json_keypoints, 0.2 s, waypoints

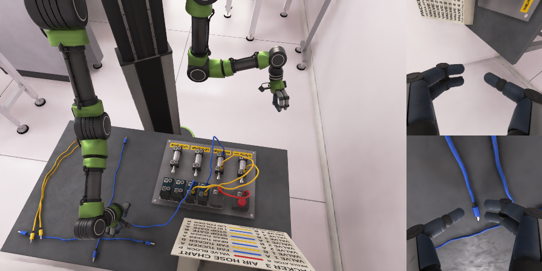R 517 -331 31, 1 -1 -100, 66 -75 1, 31, tips 0 -24 129, 12 23 131, -12 23 131. L 383 479 245, 87 -17 -47, -44 21 -88, 31, tips 0 24 129, 12 -24 130, -12 -24 130. Base. Camera 813 -105 1073, -46 22 -86, 39 92 2
{"right": {"points": [515.2, -330.5, 151.1, 500.1, -312.4, 30.7, 533.5, -350.3, 31.5], "thumb": [0.0, -24.3, 129.2], "index": [11.5, 23.3, 130.6], "middle": [-11.5, 23.4, 130.7]}, "left": {"points": [279.5, 499.4, 301.6, 372.4, 484.8, 222.9, 394.5, 474.1, 267.3], "thumb": [0.0, 24.2, 129.4], "index": [11.5, -23.5, 130.2], "middle": [-11.5, -23.5, 130.2]}, "base": [0.0, 0.0, 0.000]}

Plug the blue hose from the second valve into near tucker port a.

{"right": {"points": [517.3, -331.2, 129.7, 499.1, -314.4, 9.6, 536.9, -348.1, 9.8], "thumb": [0.0, -24.5, 129.2], "index": [11.5, 23.2, 130.7], "middle": [-11.5, 23.5, 130.8]}, "left": {"points": [279.6, 499.3, 301.6, 372.5, 484.7, 222.8, 394.7, 474.0, 267.5], "thumb": [0.0, 24.4, 129.5], "index": [11.5, -23.8, 130.3], "middle": [-11.5, -23.8, 130.3]}, "base": [0.0, -0.1, 0.000]}
